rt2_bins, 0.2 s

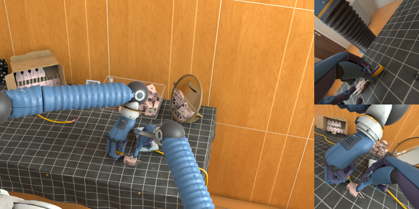R 732 -291 655, -9 49 -87, 98 18 0, 13, tips 15 18 145, 15 61 142, 6 33 83, -8 23 71. L 724 -224 636, 1 1 -100, 96 -27 1, 11, tips 15 -28 145, 24 -55 143, 6 -53 143, -9 -36 58. Camera -521 -616 1936, 76 15 -64, 22 -97 3

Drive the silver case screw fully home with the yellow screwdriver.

0 128 128 128 128 128 128 217 128 128 128 128 128 128 128 128 128 128 128 128 128 128 128 128 128 128 254 128 128 128 128 128 128 128 128 128 128 128 128
